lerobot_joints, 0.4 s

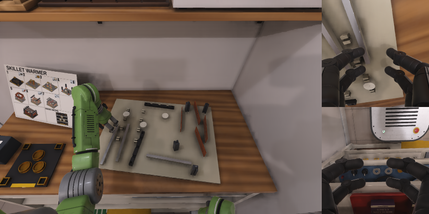R joints -5 -46 2 131 147 105 62, 173 -190 768, 0 0 -100, 0 100 0, 34, tips 19 -25 130, 18 25 131, -18 25 131, -18 -25 130. L joints 11 -6 64 55 133 137 6, 543 267 951, 13 -5 -99, 40 92 1, 35, tips 18 25 147, 18 -26 147, -18 -25 146, -18 26 146. Torso joints 748. Base. Head 0 49. Camera 109 0 1592, 66 0 -75, 0 -100 0
{"right_j1.pos": -4.9, "right_j2.pos": -45.8, "right_j3.pos": 1.6, "right_j4.pos": 131.2, "right_j5.pos": 146.8, "right_j6.pos": 104.8, "right_j7.pos": 61.8, "right_grip.pos": 27, "right_thumb_x.pos": 18.8, "right_thumb_y.pos": -24.8, "right_thumb_z.pos": 130.4, "right_index_x.pos": 18.4, "right_index_y.pos": 24.7, "right_index_z.pos": 130.6, "right_middle_x.pos": -18.4, "right_middle_y.pos": 25.0, "right_middle_z.pos": 130.9, "right_ring_x.pos": -18.4, "right_ring_y.pos": -24.8, "right_ring_z.pos": 130.4, "left_j1.pos": 10.5, "left_j2.pos": -5.9, "left_j3.pos": 64.5, "left_j4.pos": 55.2, "left_j5.pos": 132.6, "left_j6.pos": 136.6, "left_j7.pos": 5.7, "left_grip.pos": 28, "left_thumb_x.pos": 18.4, "left_thumb_y.pos": 25.4, "left_thumb_z.pos": 146.7, "left_index_x.pos": 18.4, "left_index_y.pos": -25.8, "left_index_z.pos": 146.7, "left_middle_x.pos": -18.4, "left_middle_y.pos": -25.4, "left_middle_z.pos": 146.4, "left_ring_x.pos": -18.4, "left_ring_y.pos": 25.6, "left_ring_z.pos": 146.2, "t1.pos": 747.9, "forward.pos": 0.0, "left.pos": 0.0, "turn_left.pos": 0.0, "pan.pos": 0.0, "tilt.pos": 48.8}

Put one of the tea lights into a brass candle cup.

{"right_j1.pos": -4.8, "right_j2.pos": -45.8, "right_j3.pos": 1.6, "right_j4.pos": 131.2, "right_j5.pos": 146.8, "right_j6.pos": 104.8, "right_j7.pos": 61.7, "right_grip.pos": 27, "right_thumb_x.pos": 18.8, "right_thumb_y.pos": -24.8, "right_thumb_z.pos": 130.4, "right_index_x.pos": 18.4, "right_index_y.pos": 24.7, "right_index_z.pos": 130.7, "right_middle_x.pos": -18.4, "right_middle_y.pos": 25.0, "right_middle_z.pos": 130.9, "right_ring_x.pos": -18.4, "right_ring_y.pos": -24.7, "right_ring_z.pos": 130.4, "left_j1.pos": -1.6, "left_j2.pos": 4.3, "left_j3.pos": 59.1, "left_j4.pos": 48.0, "left_j5.pos": 131.9, "left_j6.pos": 136.1, "left_j7.pos": 6.2, "left_grip.pos": 28, "left_thumb_x.pos": 18.4, "left_thumb_y.pos": 25.3, "left_thumb_z.pos": 146.8, "left_index_x.pos": 18.4, "left_index_y.pos": -25.5, "left_index_z.pos": 146.8, "left_middle_x.pos": -18.4, "left_middle_y.pos": -25.7, "left_middle_z.pos": 146.5, "left_ring_x.pos": -18.4, "left_ring_y.pos": 25.9, "left_ring_z.pos": 146.3, "t1.pos": 747.9, "forward.pos": 0.1, "left.pos": -0.1, "turn_left.pos": 0.0, "pan.pos": -0.2, "tilt.pos": 48.8}
